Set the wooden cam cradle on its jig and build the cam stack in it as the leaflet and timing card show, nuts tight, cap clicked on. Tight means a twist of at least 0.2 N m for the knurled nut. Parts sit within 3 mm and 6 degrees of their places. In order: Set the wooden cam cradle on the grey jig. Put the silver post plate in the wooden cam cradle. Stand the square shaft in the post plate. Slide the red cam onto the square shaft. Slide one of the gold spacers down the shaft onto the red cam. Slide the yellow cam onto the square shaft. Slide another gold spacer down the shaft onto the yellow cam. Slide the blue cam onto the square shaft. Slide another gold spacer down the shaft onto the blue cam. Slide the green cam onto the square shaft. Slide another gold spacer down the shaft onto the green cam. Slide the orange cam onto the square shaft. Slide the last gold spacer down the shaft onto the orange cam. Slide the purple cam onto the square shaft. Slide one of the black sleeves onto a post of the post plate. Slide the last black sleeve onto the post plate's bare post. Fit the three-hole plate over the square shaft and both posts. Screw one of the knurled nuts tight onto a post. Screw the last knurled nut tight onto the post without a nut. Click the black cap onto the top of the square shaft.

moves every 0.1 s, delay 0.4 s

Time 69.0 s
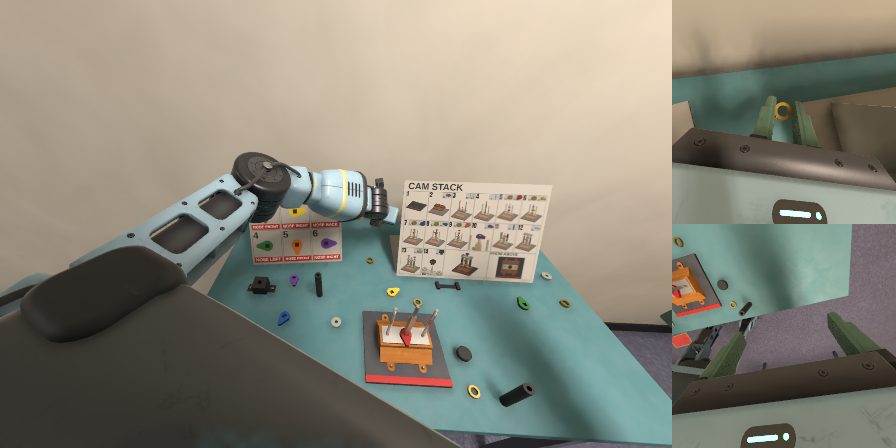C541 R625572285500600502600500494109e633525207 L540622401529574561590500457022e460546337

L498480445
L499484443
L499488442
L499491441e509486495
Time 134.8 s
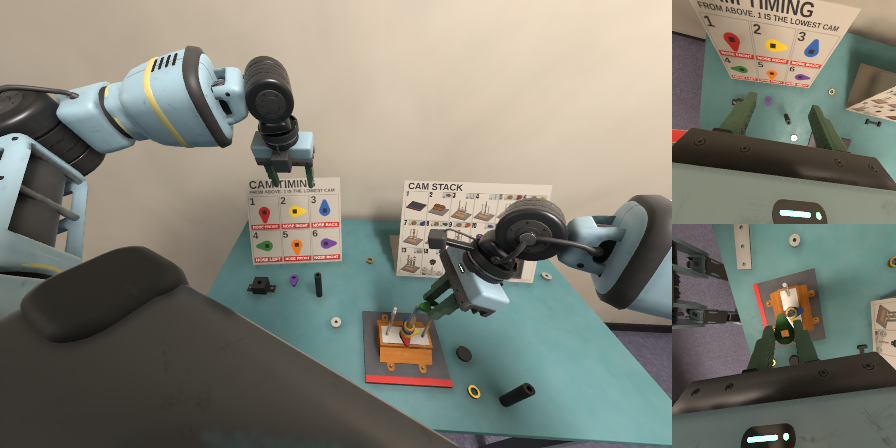C541 R542600308467594502506500600026e614536253 L474569366501594534600501496070e400526325

R501520500e500507501
R500518500
R500515500
R500511500
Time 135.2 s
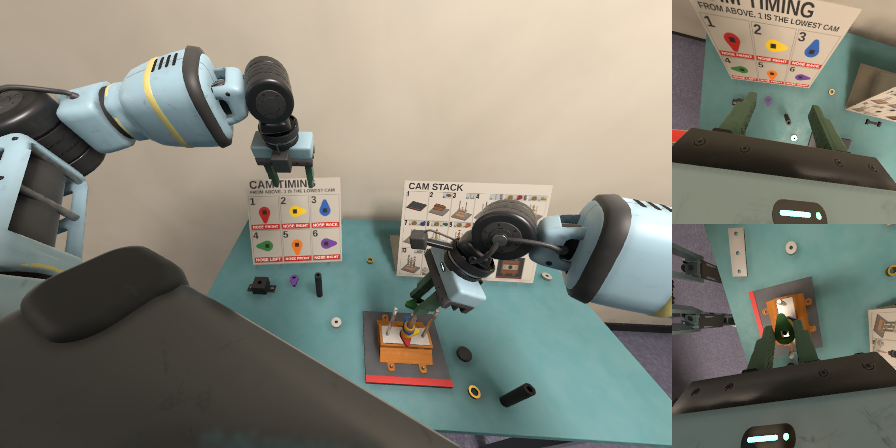C541 R539604310467594503506499600026e612538256 L474569366501594534600501496070e400526325

R500507500
hold
hold
hold
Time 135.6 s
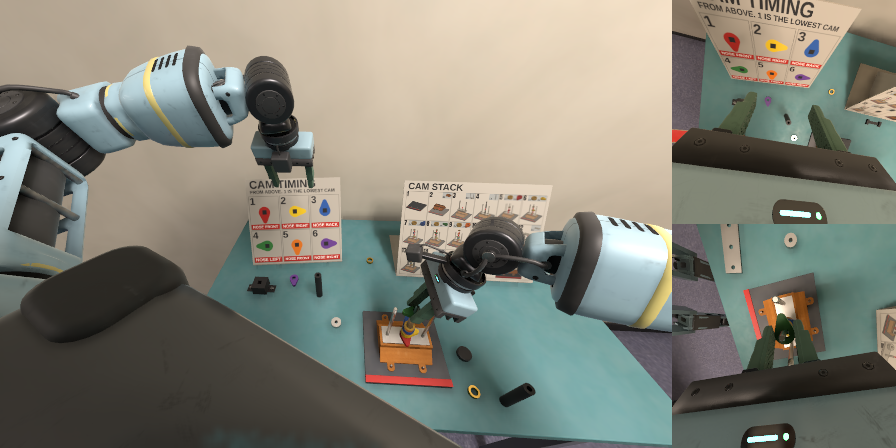C541 R539612310467594503506499600026e611541257 L474569367501594534600501496070e400526325

R500504500
R500510500
R500517500
R500520500
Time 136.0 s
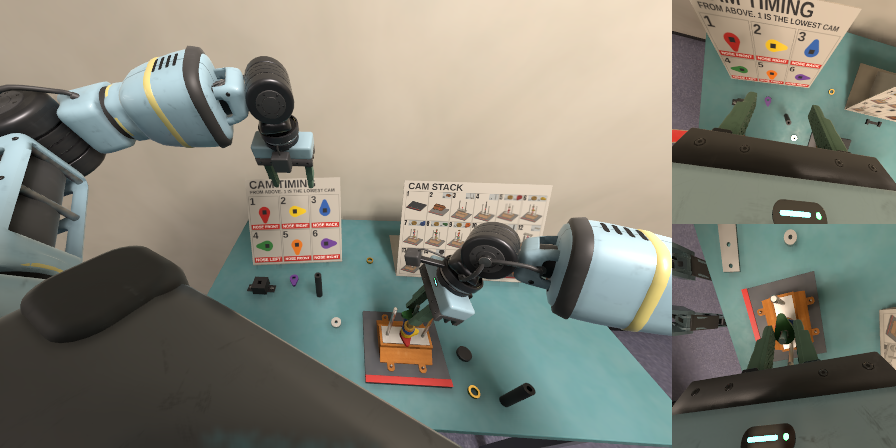C541 R539613310467594503506499600026e611542257 L474569367501594534600501496070e400526325

R500518500
R500512500
R500506500
hold
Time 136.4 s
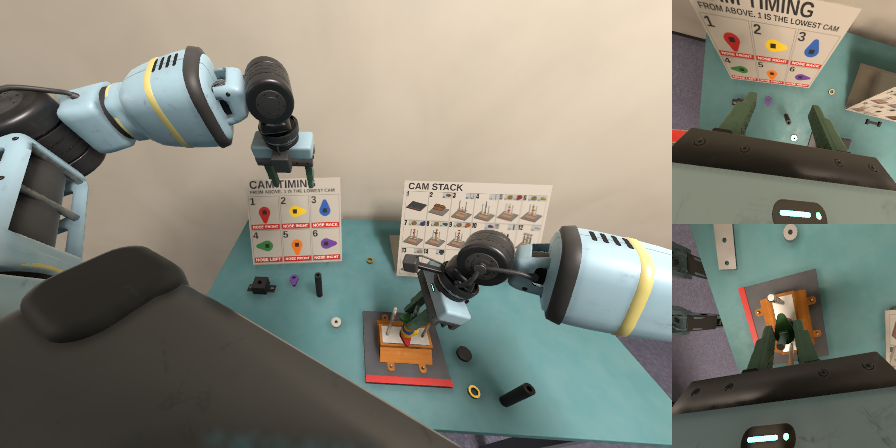C541 R539620310467594503506499600026e611546258 L474569367501594534600501496070e400526325

hold
R500500500500500501515
R500499500500500501513
R502495499
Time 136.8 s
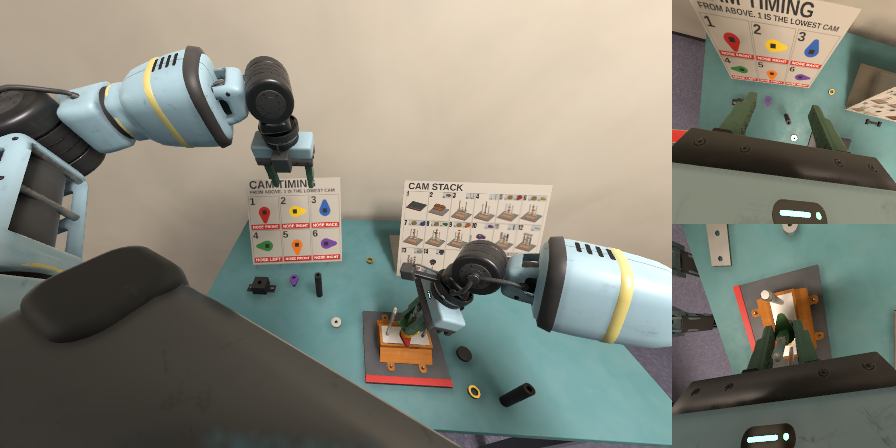C541 R539623310467594503506499600026e610547258 L474569367501594534600501496070e400526325

R504490499
R505484500499500500500
R507481499499500500503
R510477498
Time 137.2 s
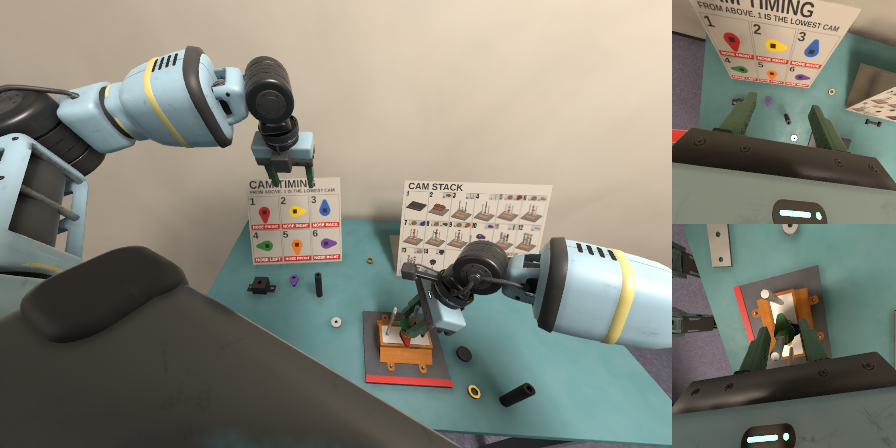C541 R539622310466594503506499600039e611547257 L474569367501594534600501496070e400526325

R513474496e509483489
R517474493
R521477489499500500504
R524486484
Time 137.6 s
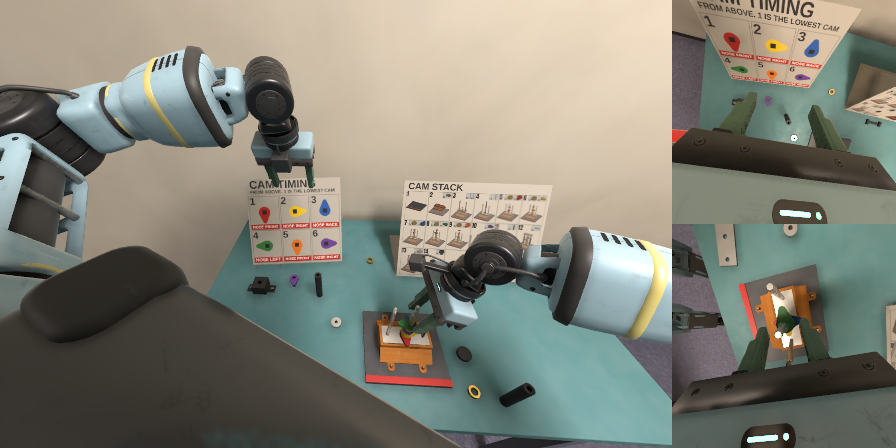C541 R543614309466594502506500600042e614543255 L474569367501594534600501496070e400526325

R525496481500497500500
R524507478500485500500
R523516478500471500505
R520522479500460501500e503515497
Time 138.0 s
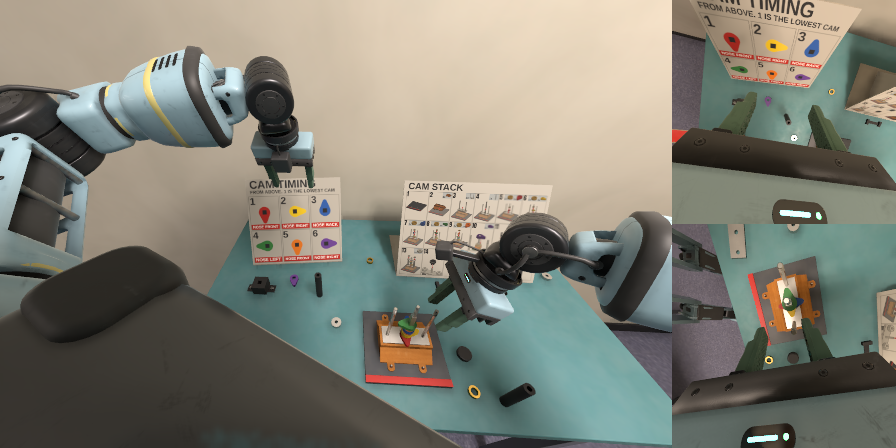C541 R551605305466594502506500600046e620538247 L474569367501594534600501496070e400526325

R518526480500452501500e498514505
R516528482500449500500e494515510
R515530483500449500504e492515513
R515530485500449500500e491513513
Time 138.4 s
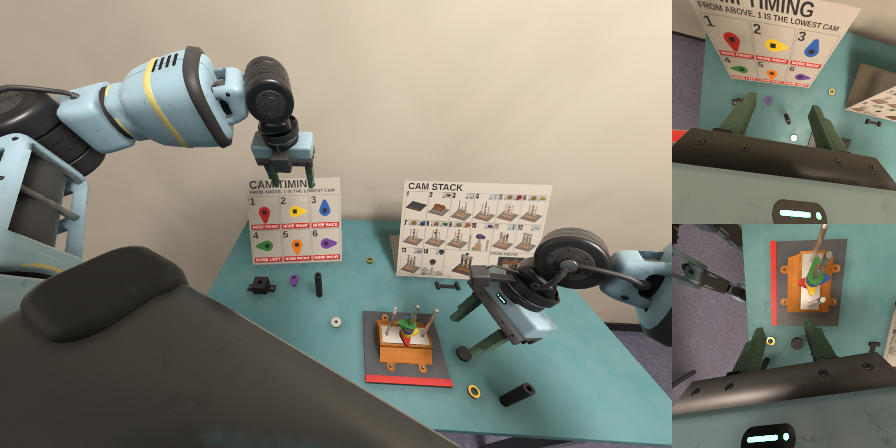C541 R561610295468594489467500594051e624543241 L474569367501594534600501496070e400526325

R514532487500449500500e490514514
R513532491500450501500e490512513
R512532493500453501504
R509528494500463500500
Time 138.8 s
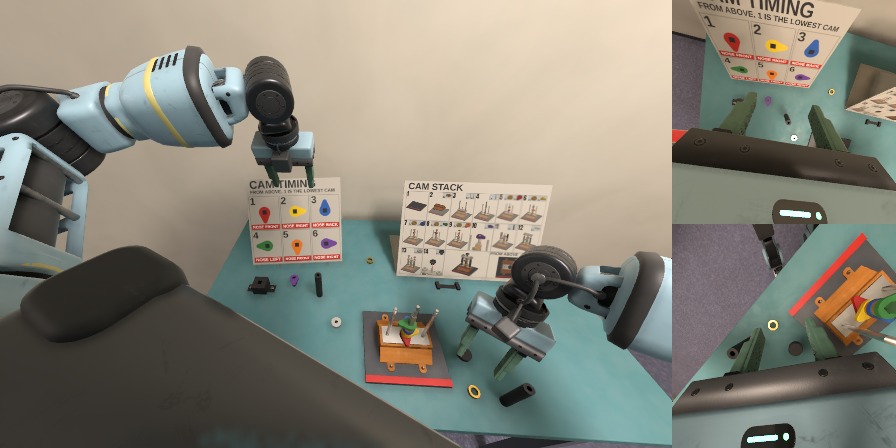C541 R569624288485594470410500544055e621549245 L474569367501594534600501496070e400526325

R506522496501476500500
R503516498501487500500
R502510499500495500500
hold
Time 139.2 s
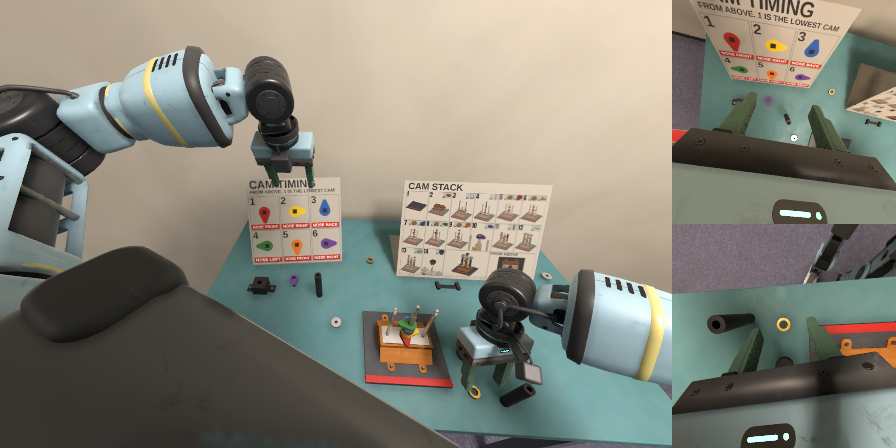C541 R574637284508594466402500478059e617555250 L474569366501594534600501496070e400526325

R500501500
hold
hold
R499506499500500500481
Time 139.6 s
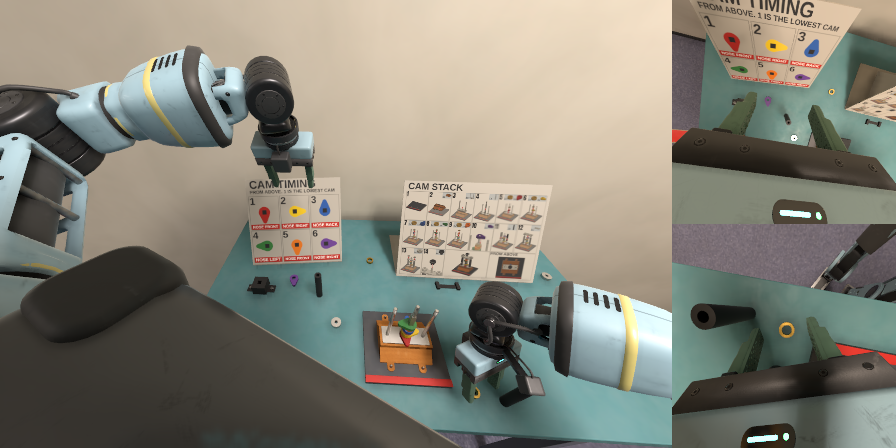C541 R575642283512594468406500466059e617557251 L474569366501594534600501496070e400526325

R498512499500500500477
R499512499
R500509500
R500505500
hold
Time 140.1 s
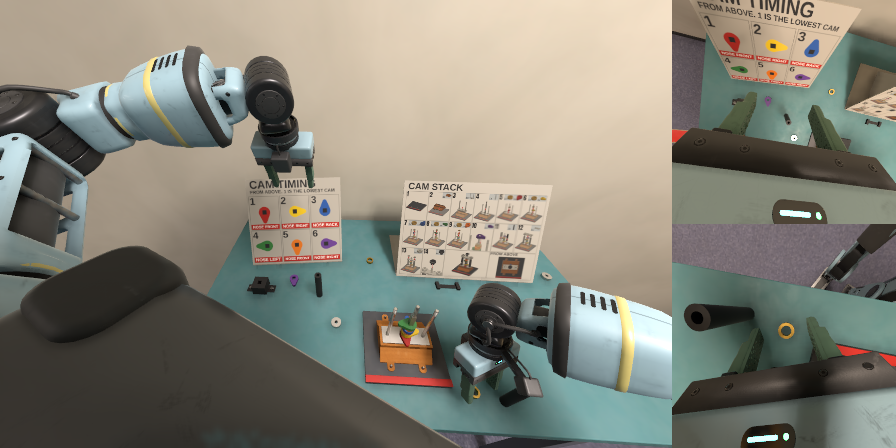C541 R574645283512594468406500466059e616559251 L474569367501594534600501496070e400526325

hold
R500500500500500500480
hold
hold
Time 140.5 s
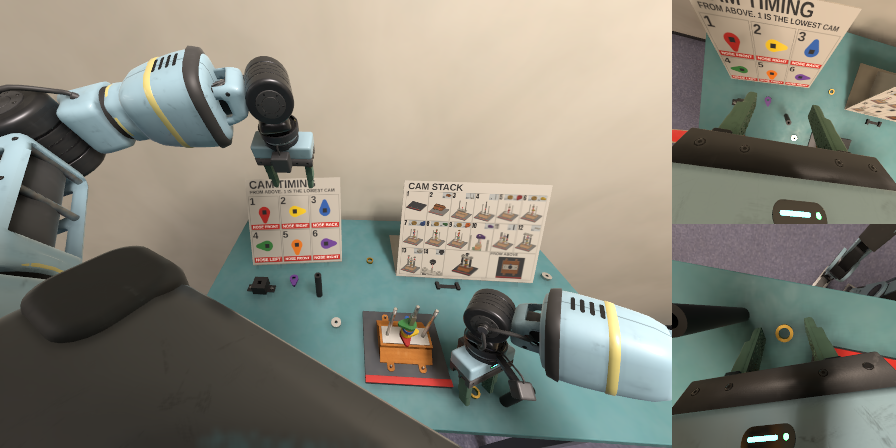C541 R574647283511594468406500466039e615560251 L474569366501594534600501496070e400526325

hold
R500500500500500500495
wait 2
R500495500
R499487500
R498478502500502500500
R496470505500504500500
